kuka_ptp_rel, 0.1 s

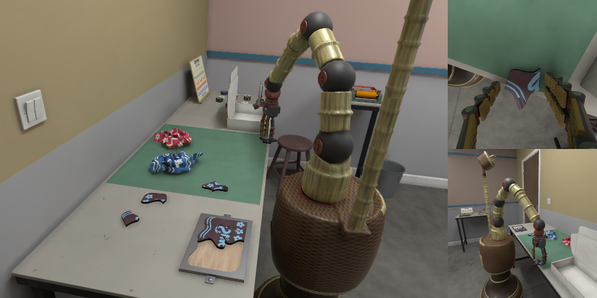R joints 71 15 26 96 0 42 91, 212 -520 29, 0 0 -100, 32 -95 0, 80. Torso joints 118. Base. Camera 346 977 653, 5 -90 -43, -100 -8 5

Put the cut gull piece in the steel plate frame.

PTP_REL {A1 -0.09, A2 0.15, A3 0.06, A4 -0.07, A5 0.00, A6 -0.14, A7 0.09}
